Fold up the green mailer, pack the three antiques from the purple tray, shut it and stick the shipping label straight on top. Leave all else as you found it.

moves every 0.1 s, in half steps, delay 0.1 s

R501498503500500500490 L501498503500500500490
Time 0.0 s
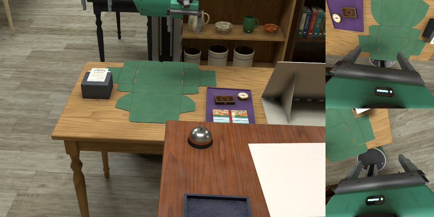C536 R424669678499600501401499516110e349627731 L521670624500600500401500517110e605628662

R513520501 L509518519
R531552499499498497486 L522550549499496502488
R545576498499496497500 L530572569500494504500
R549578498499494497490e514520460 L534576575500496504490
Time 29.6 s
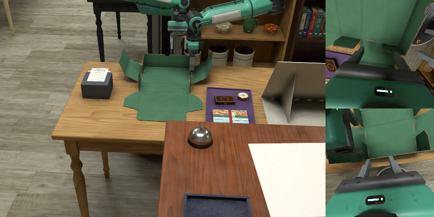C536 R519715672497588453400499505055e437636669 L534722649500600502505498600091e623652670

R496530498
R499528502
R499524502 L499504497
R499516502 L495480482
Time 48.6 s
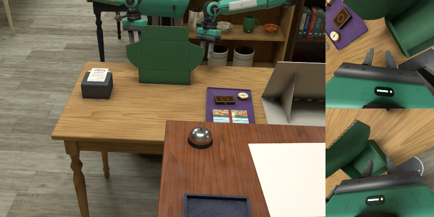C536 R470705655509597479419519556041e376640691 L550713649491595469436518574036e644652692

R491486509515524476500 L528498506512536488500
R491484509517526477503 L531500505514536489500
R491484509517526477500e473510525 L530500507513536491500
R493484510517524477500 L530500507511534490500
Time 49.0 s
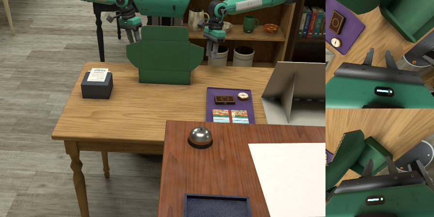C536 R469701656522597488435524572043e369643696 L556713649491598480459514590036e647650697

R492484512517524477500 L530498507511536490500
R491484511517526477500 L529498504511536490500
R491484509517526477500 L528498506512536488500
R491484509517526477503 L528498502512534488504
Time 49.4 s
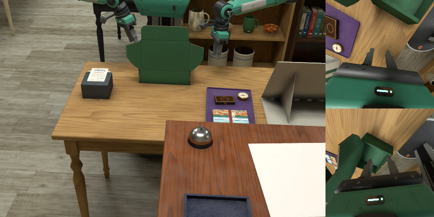C536 R467698658536593495453523585044e363646702 L563713650494599491484508598036e648650699

R491486509517524477500 L523500484510530492500
R491486511517524477504 L518500460509522495510
R493484510517524477500 L510502430504512495500e471488456
R491484509517526477505 L502502402501504498510
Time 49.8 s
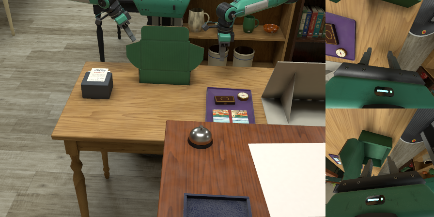C536 R466696659549587498471518594044e358650708 L568713648499600499505501600049e647650697

R491484509517526477500 L499500390
R492484512517526477500 L498500387498500499510
R492484512517524477500 L499500390
R493486510516522479500 L499502385498500499510e443496437
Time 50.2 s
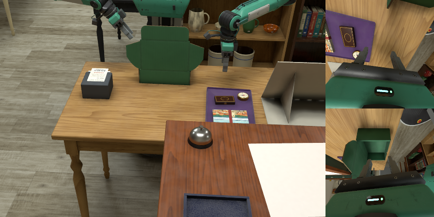C536 R464692661563578498494508600049e353653715 L568714625500600501508499600070e639649686

R495490506508514486500 L499502385e437494436
R498494504502506495500 L499500385498498499510
L500500388
L500500388498500499510
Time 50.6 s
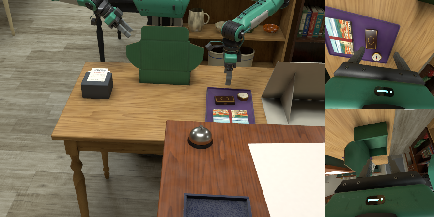C536 R463690662570571496506500600049e350656721 L568715601500600501508499600090e627648673

R501500503 L500502388e411508440
L498500387496500498511e398508439
L499500394e393514445
L500502403e381520448
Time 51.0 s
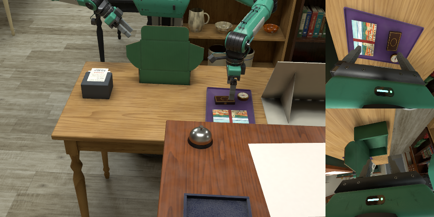C536 R464690662570571496506500600049e350655720 L568715577500600501508499600110e609650661

L499500429
L498500466
hold
hold
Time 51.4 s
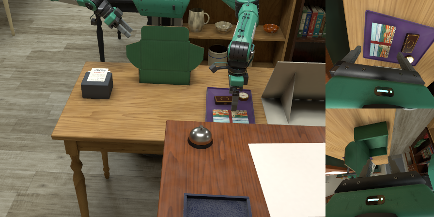C536 R463690662570571496506500600049e350655720 L568716562500600501508499600110e591653653

hold
L501498503
hold
hold
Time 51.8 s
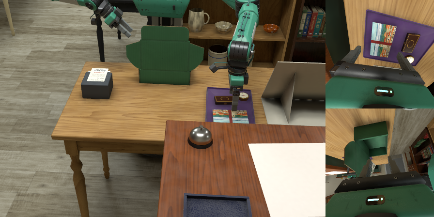C536 R463690662570571496506501600049e350655721 L568716562500600500508500600110e591652653

hold
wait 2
L496534509500498500500
L494570513500496500500
L494592513
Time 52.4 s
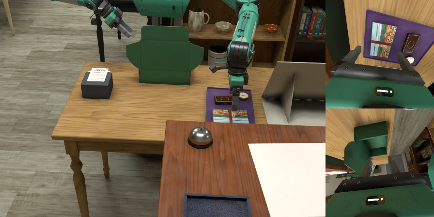C536 R463690662570571496506501600049e350655720 L568718562500600500508500600110e592654653

L499586508
L499564506
L500536504
L498514504
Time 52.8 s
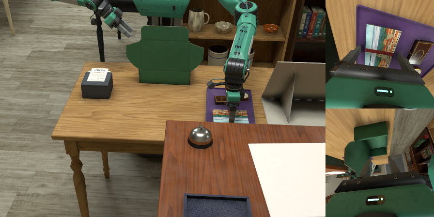C536 R463690662570571496506500600049e350655720 L567735564501600500506500600110e591663653

hold
L499498502
L501498503500500500496
hold
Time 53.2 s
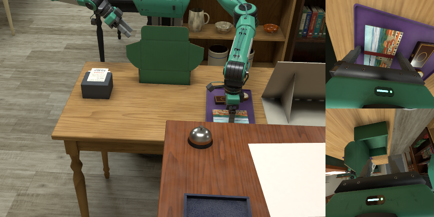C536 R463690662570571496506500600049e350655721 L567737564500600500506500600110e590664653

L500498504499500502496
hold
L501498503500498500496
hold
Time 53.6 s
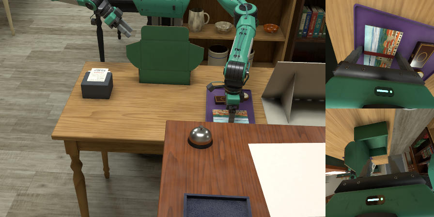C536 R463690662570571496506500600049e350655721 L567738564500600500506500600102e591664653

L499498502500500500496
hold
L500496504500500500497
hold
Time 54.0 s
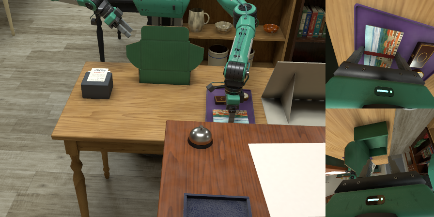C536 R463690662570571496506500600049e350655721 L567738564500600500506500600094e590664653

L501498503500500500496
hold
L501498503498500499496
Le493496497
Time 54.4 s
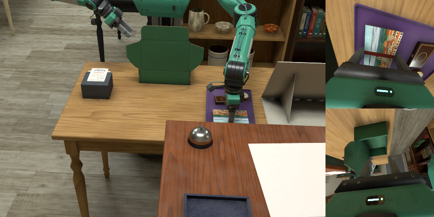C536 R463690662570571496506500600049e350655721 L567737564500600500506500600088e590664653

L500498504500500500496
hold
hold
L500458511500500500490
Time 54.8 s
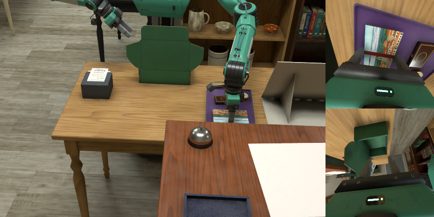C536 R463690662570571496506500600049e350655720 L567737564500600500506500600088e590663653

L501420522
L504402546
Re502504496 L505416571e584448533
L506432584e585458541
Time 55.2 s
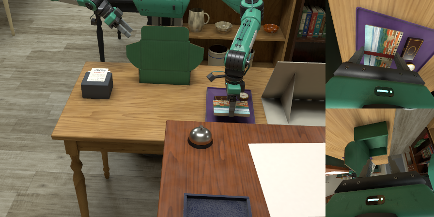C536 R463690662570571496506500600049e350655721 L567725568500600500506500600088e599656656

L504448592e579466544
Re502496496 L502468597e573482546
L501484606e572492550
L499492609502502501500e565496549
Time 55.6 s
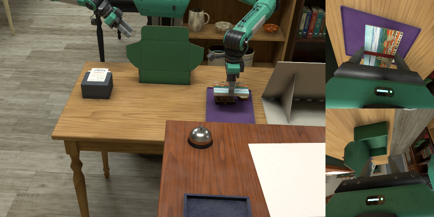C536 R463690662570571496506500600049e350655721 L568715586500600499506501600088e618649666

L499496609e560494551
L498496611
L498496611
L499494609
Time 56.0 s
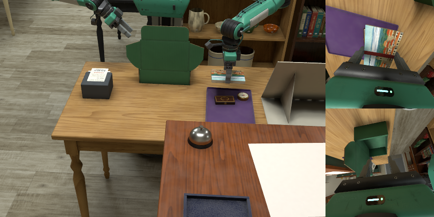C536 R464690662570571496506500600049e350655720 L568714609500600500507500600088e631648677

L500496612
L500496612e542502552
L497498608502502501500e534500546
L485496601e526498536
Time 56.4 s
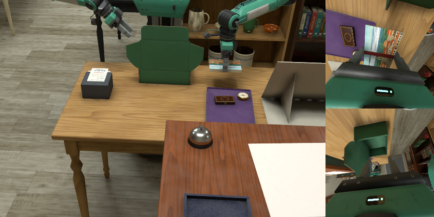C536 R464690662570571496506500600049e350655720 L568713631500600499507501600088e641649689

L470498585
L444498560
L419500538
L401500521
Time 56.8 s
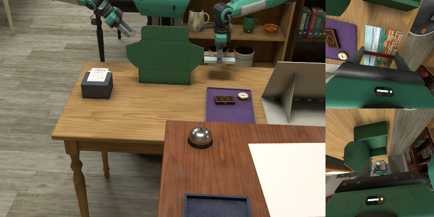C536 R464690662570571496506500600049e350655720 L562713648500600500507500600088e644648692

L393500513e428488417
L389500511
L392500510
L394500511
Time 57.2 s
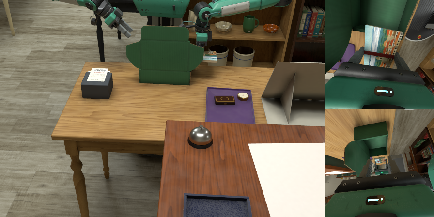C536 R464690662570571496506500600049e350655720 L544714651500600500507500600088e630647676

L394500511
L395504509e403494438
L398512507
L413534502
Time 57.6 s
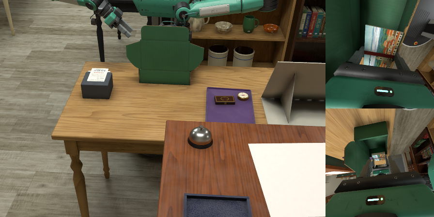C536 R463690662570571496506500600049e350655720 L518715653500600500507500600088e610646661

L431560497
L460582495
L486592498
L500578500e488542497
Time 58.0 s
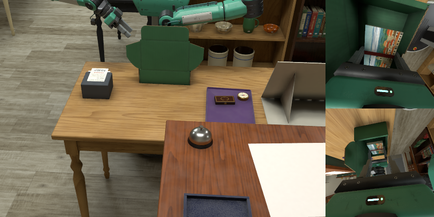C536 R463690662570571496506500600049e350655720 L503726653501600500507499600088e595652654

L505552502498500499506
L504522502
L502506501500500500510
hold
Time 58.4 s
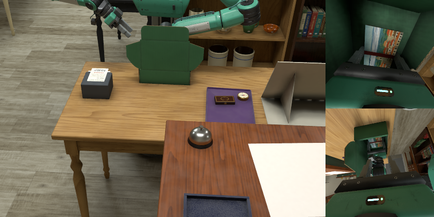C536 R463690662570571496506501600049e350655720 L503738653501600500507500600088e593658653

L502500501
hold
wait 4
L504498502
hold
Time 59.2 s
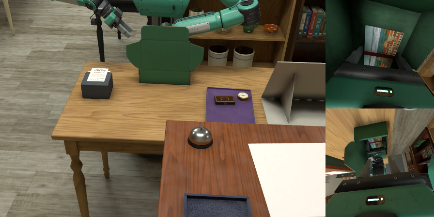C536 R463690662570571496506500600049e350655720 L503738652500600500507500600098e593659654

hold
hold
L502454501
L502412501
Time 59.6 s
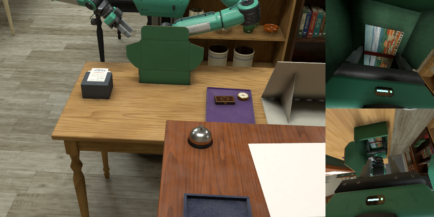C536 R463690662570571496506500600049e350655720 L503738653501600500507500600098e593659654

L506392501e515440505
L514406502
L535428500
L560452499500500500500
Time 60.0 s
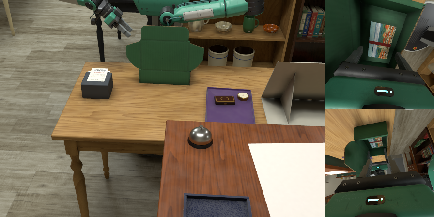C536 R463690662570571496506501600049e350654720 L505717652500600500507500600098e597648655

L585474497
L602490498
L609498497
L607500496e594504564
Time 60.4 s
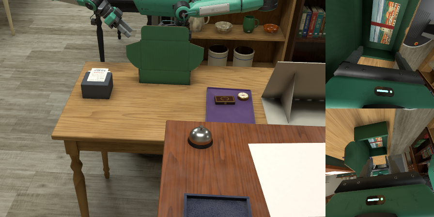C536 R463690662570571496506500600049e350654720 L521713652500600500507500600098e613646663

L607498496e587498570
L606498498
L606498498
L605498495
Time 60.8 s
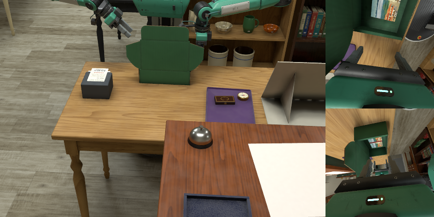C536 R463690662570571496506500600049e350655720 L546713650500600500507500600098e632647678

L598500487
L584500474500500500496
L559500452e514496522
L537502429501496498495
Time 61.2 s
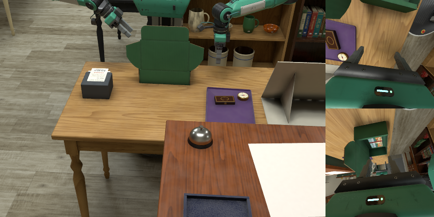C536 R464690662570571496506501600049e350655720 L563713648499600500508500600094e644649693

L513502409499496497500
L501502400498496499495
L499502396498496499500
L499502394498496499495
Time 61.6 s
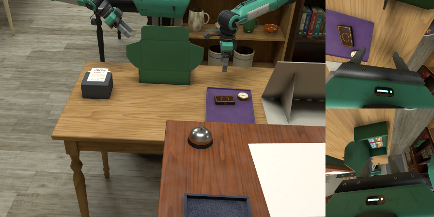C536 R463690662570571496506500600049e350655720 L568714627500600500505500600084e641648688

L497502395498496499500e446498440
L497502395498496499496e441496441
L497502395498496499500e437502441
L496502402e437508445
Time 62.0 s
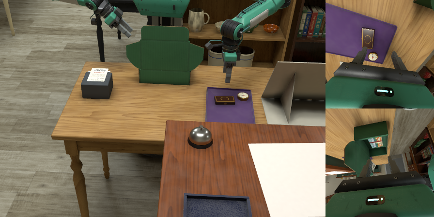C536 R464690662570571496506501600049e350655720 L568715605500600501502499600075e630648676

L496500437497498501500e456506462
L496498479e481498485
L500498500e494498495
L501496503498500499500e495504496
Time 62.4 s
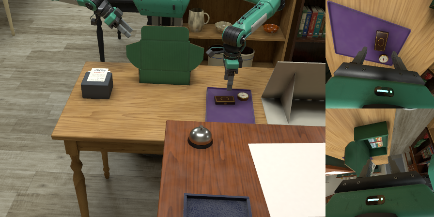C536 R464690662570571496506500600049e350654720 L568716594500600501501499600075e622649669

Le495504496
hold
hold
hold
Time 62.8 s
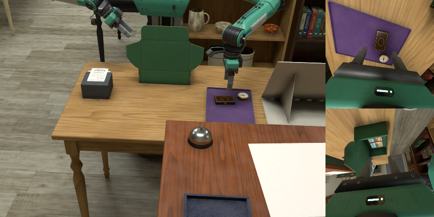C536 R463690662570571496506500600049e350654721 L568715594500600500501500600075e622649669

L497498503
L497498503
hold
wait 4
L496534505500498500497
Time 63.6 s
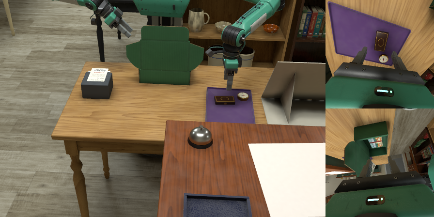C536 R464690662570571496506500600049e350654720 L567715594500600500501500600075e622649669

L490570507
L492590507e484536486
L494586504e483530488
L497562503e488524492
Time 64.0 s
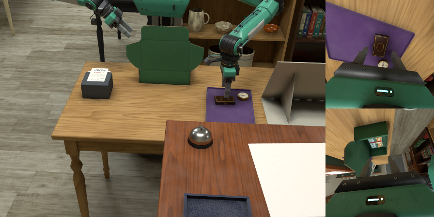C536 R463690662570571496506500600049e350655720 L566728594500600501500499600072e621654668

L498538504
L501516503
hold
hold
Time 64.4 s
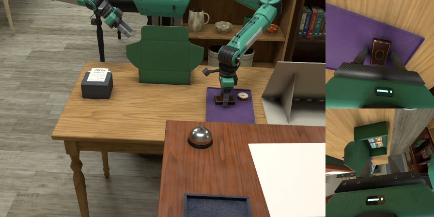C536 R464690662570571496506500600049e350654720 L566738595500600500500500600072e620657667

L501496503500498500496
hold
L500498500500500500496
hold
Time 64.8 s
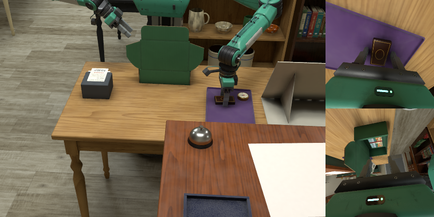C536 R463690662570571496506500600049e350654720 L566737595500600500499500600068e620657667

L499498502498500499496
hold
L501498503500500500496
hold
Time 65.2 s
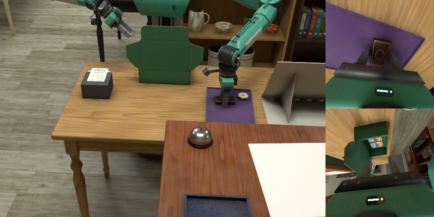C536 R463690662570571496506500600049e350654720 L566737595500600500499500600056e620657667

L499498502500500500496
hold
L499498502500500500496
hold
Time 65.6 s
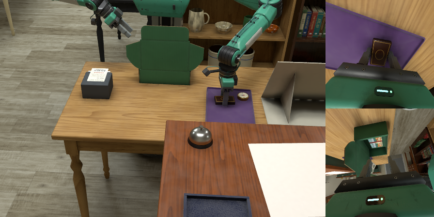C536 R463690662570571496506500600049e350654720 L566737595500600500499500600050e620657667

L501498503500500500496
hold
L501498503500500500496
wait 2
L500456511500500500490
L502416525
L503402547
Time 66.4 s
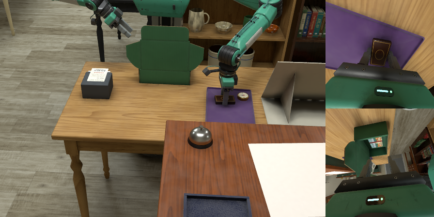C536 R463690662570571496506500600049e350654721 L566737595500600500500500600049e621656668

L505418572
L504434588500502500500e551470547
L505452596e548476548
L503470605502504501500
